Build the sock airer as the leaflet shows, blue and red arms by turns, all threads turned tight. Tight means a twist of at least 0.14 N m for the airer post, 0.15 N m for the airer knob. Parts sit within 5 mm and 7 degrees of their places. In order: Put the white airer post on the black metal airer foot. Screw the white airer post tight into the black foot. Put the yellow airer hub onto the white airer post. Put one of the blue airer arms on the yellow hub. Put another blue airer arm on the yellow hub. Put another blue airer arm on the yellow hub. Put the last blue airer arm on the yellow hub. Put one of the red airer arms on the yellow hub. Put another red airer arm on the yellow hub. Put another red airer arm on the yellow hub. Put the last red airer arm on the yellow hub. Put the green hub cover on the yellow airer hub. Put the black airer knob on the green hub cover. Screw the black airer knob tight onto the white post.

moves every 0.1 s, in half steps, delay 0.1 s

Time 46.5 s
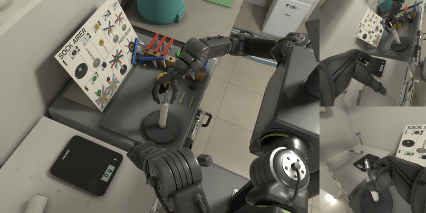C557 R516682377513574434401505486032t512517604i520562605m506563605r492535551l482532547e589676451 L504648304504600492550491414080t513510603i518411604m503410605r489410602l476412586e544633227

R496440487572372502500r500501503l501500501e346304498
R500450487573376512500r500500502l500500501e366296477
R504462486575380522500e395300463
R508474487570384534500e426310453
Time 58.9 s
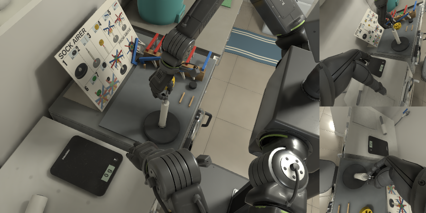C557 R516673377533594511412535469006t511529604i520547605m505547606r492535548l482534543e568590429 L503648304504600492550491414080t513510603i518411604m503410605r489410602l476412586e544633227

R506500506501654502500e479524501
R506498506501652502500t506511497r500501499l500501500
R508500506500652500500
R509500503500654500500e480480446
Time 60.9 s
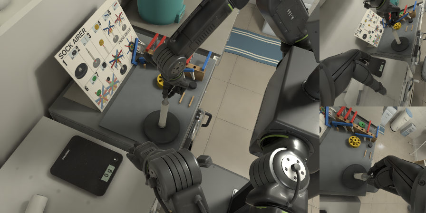C557 R517673377475594477568534565005t512528605i521548606m505544604r492536547l482535543e565581400 L504648304504600492550492414080t513510603i518411604m503410605r489410602l476412586e543633227

R497500505500384500500t500498499i500502499m500503500e488538592
R494500506499360503500t500498500i500503500m500504500
R492498502499352503500t500494500i500508500m500510501r500499503l500498502
R494498500501350502500t500495500i499506500m500510501l500499502
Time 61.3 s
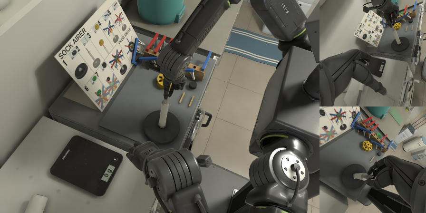C557 R516674377494594466517534592011t512526604i521552606m505548604r492536547l482535543e563586414 L503648304504600492550492414080t513510603i518411604m503410605r489410602l476412586e544633227

R495498497500348500500t500497500r500498504l501499505
R497498497500348500500r500499505l500500503
R497498497500348500500e507548578
R499498496499350503500m501500500r500500503l500500501
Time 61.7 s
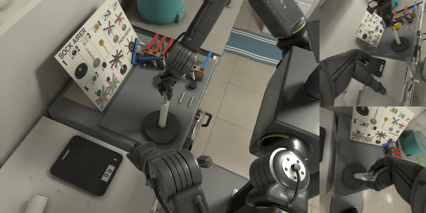C557 R516673376522594473442535573022t512522604i520557605m505556605r492534553l482534547e565591425 L504648304504600493550492414080t513510603i518411604m503410605r489410602l476412586e544633227

R499500496499348503500r500500502l501499503
R501500496499348503500
R504500492500348500500l500500501
R504498492500348500500e497560543
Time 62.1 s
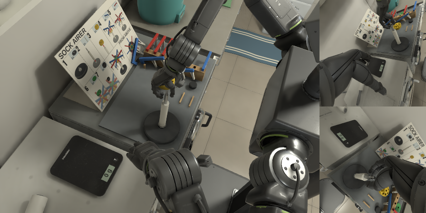C557 R516673376535594499406535503022t512522604i520557605m506557605r492534555l482533550e565600436 L504648304504600492550492414080t513510603i518411604m503410605r489410602l476412586e544633227

R506500494500348500500
R507500496498348501500
R508500498498348501500e484560516
R510500499498348501500e480550502
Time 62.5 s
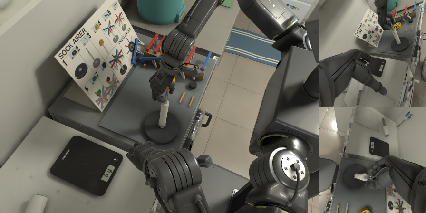C557 R516673376524594526436535432022t512522604i520557605m506556605r492534555l482533550e563611441 L504648304504600492550492414080t513510603i518411604m503410605r489410602l476412586e544633227

R510498499498348501500e476540491
R510500499500348500500e473516475
R511498501500348500500e477480461
R509500503500346500500e479454448
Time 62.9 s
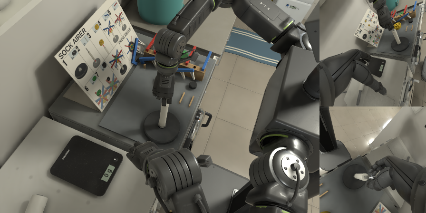C557 R517674376497594534510535407022t512522604i520557605m506556605r492534555l482533550e560614438 L504648304504600492550492414080t513510603i518411604m503410605r489410602l476412586e544633227

R509498503500346500500e482448445
R508498506500346500500e484444440
R506498506500374500500e491448446
R504498505500420500500e496462461
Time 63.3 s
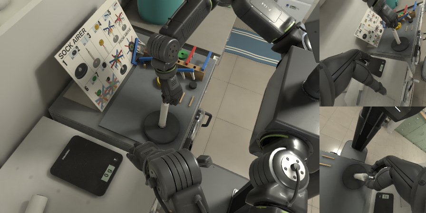C557 R517674376471594520577535447022t512522604i520557605m506556605r492534555l482533550e558605429 L504648304504600492550492414080t513510603i518411604m503410605r489410602l476412586e544633227

hold
R503498501500488500500
hold
hold
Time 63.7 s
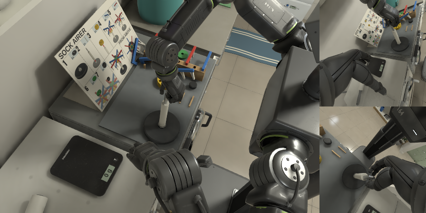C557 R517673376468594512588534467022t512522604i520557605m506556605r492534555l482533550e558602427 L504648304504600492550492414080t513510603i518411604m503410605r489410602l476412586e543633227

Rt500503500i500497500m500497500
Rt500505500i500494500m500495500
Rm500495500
Rt500504500i500494500m500495500
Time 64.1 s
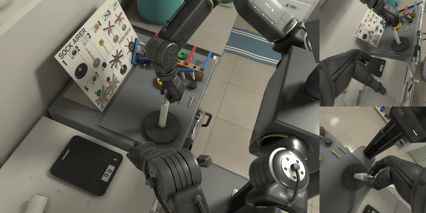C557 R517673376468594512588534467014t512526604i520552606m506552605r492534555l482533550e558602427 L504648304504600492550492414080t513510603i518411604m503410605r489410602l476412586e544633227

Rt500504500i500494500m500495500
Rt500504500i500494500m500495500
Rt500499500i499498500m500495500
Rt501503499i499497499m499499499
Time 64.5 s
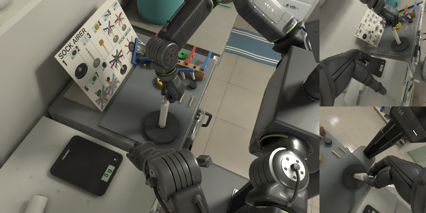C557 R517673376468594512588534467008t512527605i521548606m506548606r492534555l482533550e558602427 L504648304504600492550492414080t513510603i518411604m503410605r489410602l476412586e544633227

Rt501509497i499495498m499497498r500500499
Rt501511497r500500497l501500498
R503500501500508500500i499495498
R504500499500548500500m500497499r500500498l501500498e505492503
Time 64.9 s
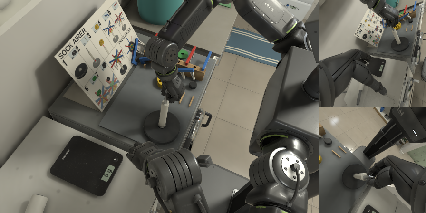C557 R517673376468594512588534467006t512528604i521547606m505547605r492534553l482533548e558602427 L504648304504600492550492414080t513510603i518411604m503410605r489410602l476412586e544633227

R501500497500594500500i498494498r500500498l500500498
R499500496500630500500t501510497r500500498e518494523
R499500496500646500500t503511497m500496498r500500498l500500498e521498531
R497500499498652501500t504513496m500495498r500500498
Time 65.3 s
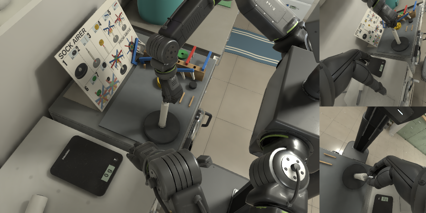C557 R517673376481594529554535423006t511528604i520546606m505547605r492534551l482533546e560601429 L504648304504600492550492414080t513510603i518411604m503410605r489410602l476412586e544633227

R496500499498654501500i499494498r500500498l500501498
R496498501499654503500r500501498
R497498503499654503500l500501498e530450490
R497500505498654501500e527454487
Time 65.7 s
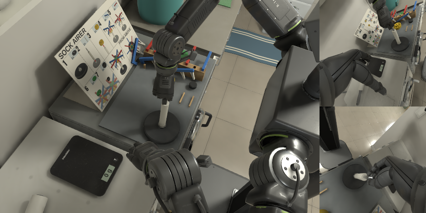C557 R516674376509594534476535409006t511528604i521546606m505548605r492534548l482534544e565595430 L504648304504600492550492414080t513510603i518411604m503410605r489410602l476412586e544633227

R500500506498654501500m500494497r499501499l500501499e520468491
R500500506498654501500e512478492
R502500506500652500500e505492496
R504500507501654502500e497502497
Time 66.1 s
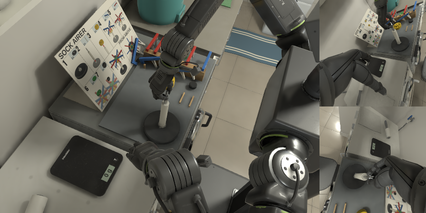C557 R516674376532594515416535459005t510529604i521546606m505548605r491535547l482535543e568590429 L503648304504600492550491414080t513510603i518411604m503410605r489410602l476412586e544633227

R504500507501654502500e489512497
R506500506501654502500e482518495
R506500506501654502500e479508480
R508500506500654500500e479492461
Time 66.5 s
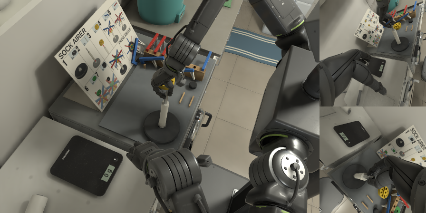C557 R516674377532594486414535537005t510529604i521546606m506549605r491535547l482535543e566592429 L504648304504600492550492414080t513510603i518411604m503410605r489410602l476412586e544633227

R509500503502654499500e480482446
R509500503502654499500e483480440
R511500501502654499500e486476433
R511500501502654499500e487480435
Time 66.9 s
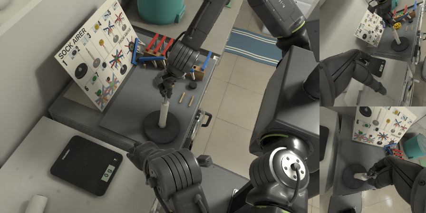C557 R516674377510594467473535590005t510529604i521546606m506548605r491535547l482535543e564588420 L504648304504600492550491414080t513510603i518411604m503410605r489410602l476412586e544633227

R510500499500654500500e488486443
R512500498502652499500e490482438
R511500496501644497500e506460395
R508500498500606500500e511458398
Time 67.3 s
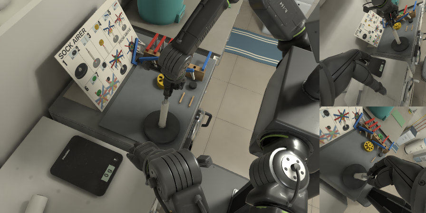C557 R517674377482594471550534580005t511529604i521546606m506547605r491535547l482535543e563584408 L504648304504600492550491414080t513510603i518411604m503410605r489410602l476412586e544633227

Re512472427
Rt503512496m499495498r500501499
R503498501500506500500
hold
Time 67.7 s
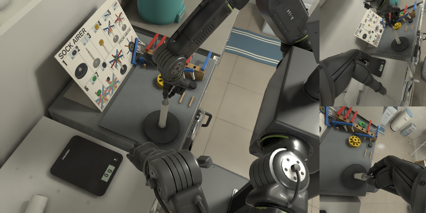C557 R517674377475594477569534564005t510529604i521546606m505547605r491536547l482535543e565581399 L504648304504600492550492414080t513510603i518411604m503410605r489410602l476412586e543633227

hold
hold
R504498501500498500500t502506499i499497499m500498499
R505500503498488501500t500499500i500499500m500499500e497506516
R503500503498448501500i500501500m500501500e489520556
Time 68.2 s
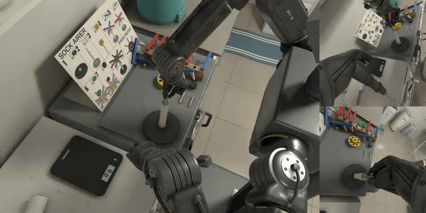C557 R517674377476594477569534564005t510529604i521547606m505547605r491536547l482535543e565581400 L504648304504600492550492414080t513510603i518411604m503410605r489410602l476412586e543633227

R499500504498404501500t500498500i500502500m500502500e487536588
R496498506501370502500t500498500i500503500m500503500
R495498504501354502500t500498500i500503500m500504500e497534581
R494498500501348502500t501494500i499509499m500507500r500499503l500498502
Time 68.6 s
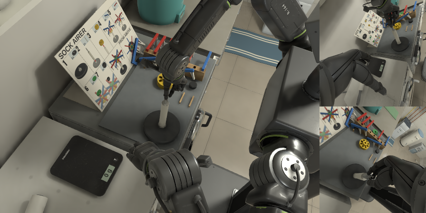C557 R517674377490594467528534590011t510526604i522549606m505550605r491536547l482535543e563585412 L504648304504600492550492414080t513510603i518411604m503410605r489410602l476412586e544633227

R495498497501348502500t502495500i499508499l500499502
R495498497501348502500t502497500i499505500r500499506l500498505e511522560
R495498497498348501500i499501500r500499504l500500503e510536570
R497498497500348500500m501501500r500500503l500500502e508550575
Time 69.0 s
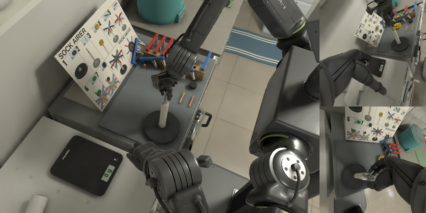C557 R516674377519594471450534580022t512522604i521557605m505556605r492535552l482533547e564590423 L504648304504600492550492414080t513510603i518411604m503410605r489410602l476412586e544633227

R499500496500348500500r500500502l501500501
R501500496501348502500
R503500495498348501500l500500501e504556558
R504500494498348501500r500500501l500500501
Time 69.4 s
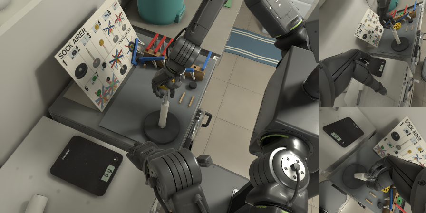C557 R516674376534594496407535514022t512522604i520557605m506557605r492534554l482533548e565599435 L504648304504600492550492414080t513510603i518411604m503410605r489410602l476412586e544633227

R504498494498348501500l500500501
R504498494498348501500e491564530
R507500496498348501500r500499501l500500501
R508500498500348500500e481554506
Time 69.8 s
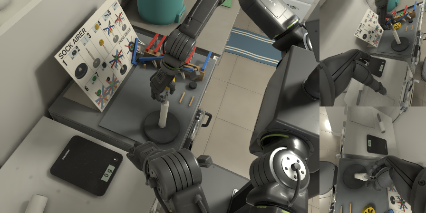C557 R516674376527594523429535439022t512522604i520557605m506557605r492534555l482533549e564609440 L504648304504600492550492414080t513510603i518411604m503410605r489410602l476412586e544633227

R510500499498348501500e476552497
R510500499498348501500e475536487
R513500500498348501500e475498470
R511500503500346500500e480456452
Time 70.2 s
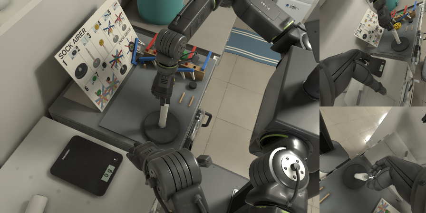C557 R517674376500594534500534406022t512522604i520557605m506557605r492533556l482533550e560615439 L504648304504600492550492414080t513510603i518411604m503410605r489410602l476412586e544633227

R509498503500346500500e482444445
R508498506500348500500l501499500e483446442
R506498506500356500500e487446441
R506498506500396500500e493456454
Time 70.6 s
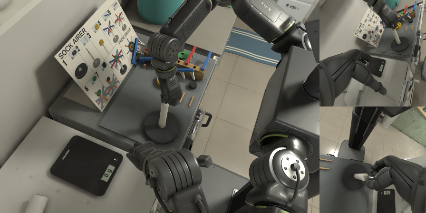C557 R517674376474594522571534439022t512522604i520557605m506557605r492533556l482533550e558606430 L504648304504600492550492414080t513510603i518411604m503410605r489410602l476412586e544633227

R504498505500442500500e496472470
hold
hold
hold
